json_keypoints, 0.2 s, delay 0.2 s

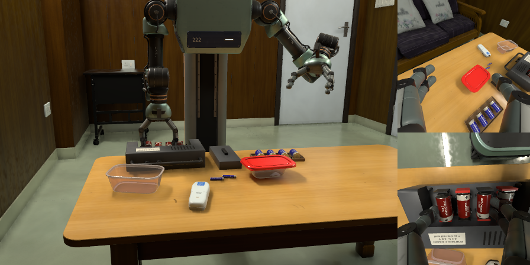R 382 -248 69, 0 -2 -100, -2 100 -2, 94, tips 0 -55 146, 12 56 147, -12 56 147. L 541 238 283, 63 -53 -56, -64 -77 0, 106, tips 0 62 145, 12 -61 147, -12 -61 147. Base. Camera 1639 -272 420, -96 13 -24, 14 99 0
{"right": {"points": [381.6, -245.2, 188.9, 383.0, -304.9, 70.3, 380.4, -191.3, 67.5], "thumb": [0.0, -55.1, 145.5], "index": [11.5, 55.5, 146.6], "middle": [-11.5, 55.7, 146.6]}, "left": {"points": [464.7, 301.9, 350.6, 500.2, 189.8, 283.2, 581.3, 286.3, 283.3], "thumb": [0.0, 62.0, 145.2], "index": [11.5, -61.5, 146.8], "middle": [-11.5, -60.8, 146.9]}, "base": [0.0, 0.0, 0.000]}

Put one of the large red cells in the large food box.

{"right": {"points": [381.3, -245.1, 186.3, 382.8, -308.7, 67.7, 380.1, -186.8, 65.0], "thumb": [0.0, -58.9, 145.9], "index": [11.5, 59.3, 147.0], "middle": [-11.5, 59.4, 147.0]}, "left": {"points": [465.0, 301.4, 350.7, 500.3, 189.3, 283.1, 581.6, 286.0, 283.3], "thumb": [0.0, 61.9, 145.3], "index": [11.5, -60.7, 146.1], "middle": [-11.5, -60.8, 147.0]}, "base": [0.0, 0.1, 0.000]}
